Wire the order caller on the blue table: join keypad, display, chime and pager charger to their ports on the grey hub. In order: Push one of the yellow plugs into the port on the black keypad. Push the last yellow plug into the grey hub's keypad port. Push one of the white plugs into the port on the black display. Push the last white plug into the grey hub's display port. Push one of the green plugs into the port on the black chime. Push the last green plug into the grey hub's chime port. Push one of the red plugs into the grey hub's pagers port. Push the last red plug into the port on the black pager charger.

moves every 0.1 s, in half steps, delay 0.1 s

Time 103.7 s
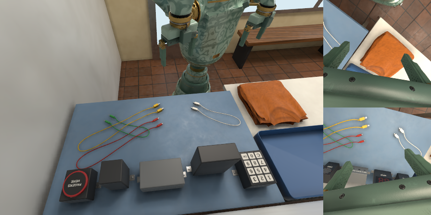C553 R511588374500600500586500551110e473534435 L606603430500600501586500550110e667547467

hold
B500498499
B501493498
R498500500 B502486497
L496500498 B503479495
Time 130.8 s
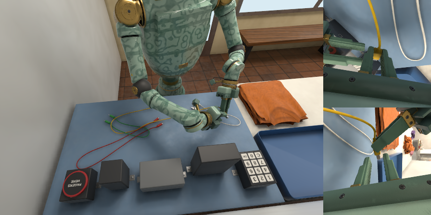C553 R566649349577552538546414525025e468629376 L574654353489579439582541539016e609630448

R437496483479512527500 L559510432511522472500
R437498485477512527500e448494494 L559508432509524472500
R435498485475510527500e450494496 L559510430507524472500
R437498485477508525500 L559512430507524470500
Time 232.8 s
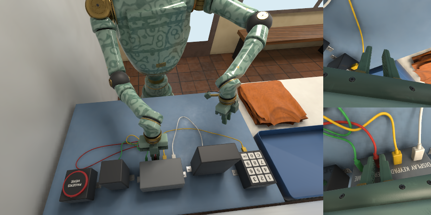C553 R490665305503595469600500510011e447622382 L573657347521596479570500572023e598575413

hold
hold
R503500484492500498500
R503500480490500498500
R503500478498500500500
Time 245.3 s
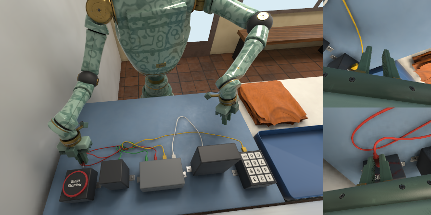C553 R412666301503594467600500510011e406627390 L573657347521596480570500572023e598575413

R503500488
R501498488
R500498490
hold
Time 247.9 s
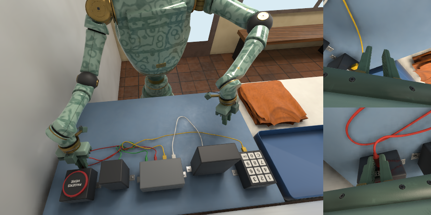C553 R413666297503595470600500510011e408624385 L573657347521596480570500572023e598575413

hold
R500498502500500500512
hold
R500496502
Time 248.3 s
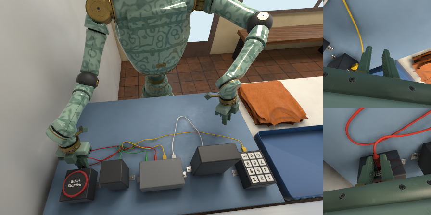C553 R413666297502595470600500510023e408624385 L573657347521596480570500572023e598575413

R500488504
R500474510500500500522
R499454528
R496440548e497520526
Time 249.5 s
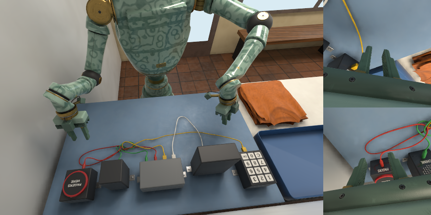C553 R411648321502595470600501509045e405633400 L573657347521596480570500572023e598575413

R500500502
hold
hold
hold
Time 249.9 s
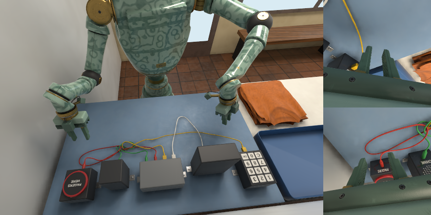C553 R411648321502595470600501509045e405633400 L573657347521596480570500572023e598575413

hold
hold
hold
hold
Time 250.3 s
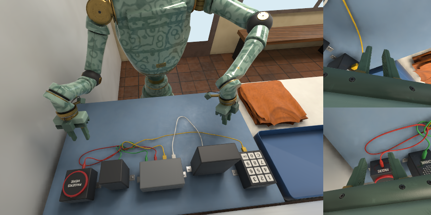C553 R411648321502595470600501510045e405633400 L573657347521596480570500572023e598575413

done
